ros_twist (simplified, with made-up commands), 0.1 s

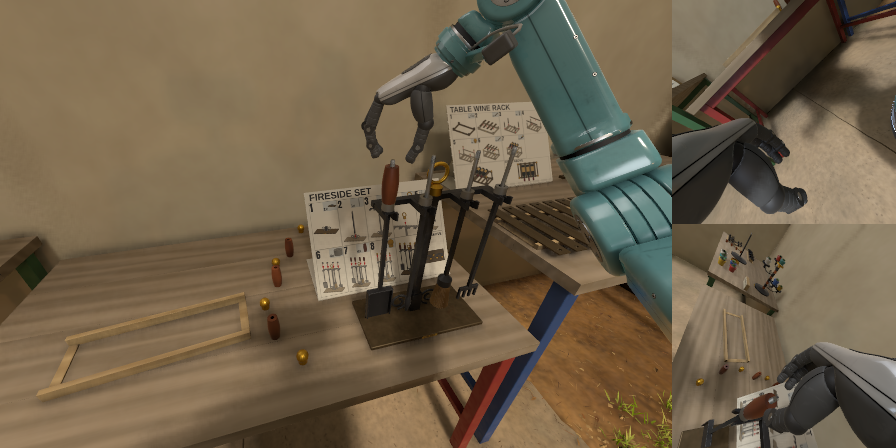R 639 -228 1073, 7 1 -100, 65 75 5, 40, tips 15 20 124, 21 74 125, 4 75 125. L 95 419 483, 0 0 -100, -100 0 0, 49, tips 15 -15 124, 21 -79 126, 4 -79 125. Base. Head -15 31. Camera 242 -24 1199, 83 -23 -51, -26 -96 0

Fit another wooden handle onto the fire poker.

right_twist: {linear: {x: 0.034, y: 0.144, z: 0.101}, angular: {x: -0.02, y: 0.06, z: -0.22}}
right_gripper: {position: 0.044}
right_thumb: {thumb_x: 0.000, thumb_y: 0.000, thumb_z: 0.000}
right_index: {index_x: 0.000, index_y: 0.000, index_z: 0.000}
right_middle: {middle_x: 0.000, middle_y: 0.000, middle_z: 0.000}
left_twist: {linear: {x: 0.000, y: 0.000, z: 0.000}, angular: {x: 0.00, y: 0.00, z: 0.00}}
left_gripper: {position: 0.049}
left_thumb: {thumb_x: 0.000, thumb_y: 0.000, thumb_z: 0.000}
left_index: {index_x: 0.000, index_y: 0.000, index_z: 0.000}
left_middle: {middle_x: 0.000, middle_y: 0.000, middle_z: 0.000}
cmd_vel: {linear: {x: 0.000, y: 0.000}, angular: {z: 0.00}}
head: {pan: 0.00, tilt: 0.00}
